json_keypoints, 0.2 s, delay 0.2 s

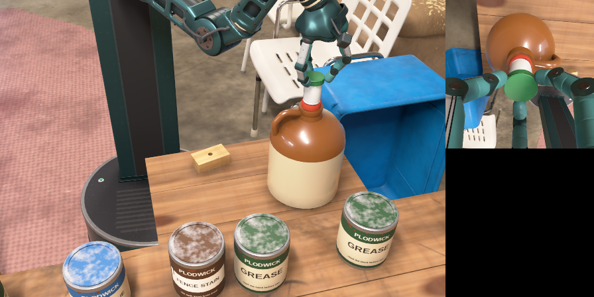R 499 403 998, 0 0 -100, -37 -93 0, 39, tips 0 -26 152, 25 14 152, -25 14 153. Camera 1323 89 1521, -76 11 -64, 16 99 -2
{"arm": {"points": [499.3, 403.0, 1117.7, 510.5, 430.2, 997.7, 488.3, 375.4, 997.7], "thumb": [0.0, -26.3, 152.3], "index": [24.9, 14.4, 152.3], "middle": [-24.8, 14.3, 152.5]}}

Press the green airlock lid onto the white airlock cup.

{"arm": {"points": [499.4, 403.0, 1118.9, 511.3, 435.0, 998.9, 487.2, 371.1, 998.9], "thumb": [0.0, -32.7, 151.6], "index": [30.3, 17.4, 151.8], "middle": [-30.1, 17.6, 152.1]}}
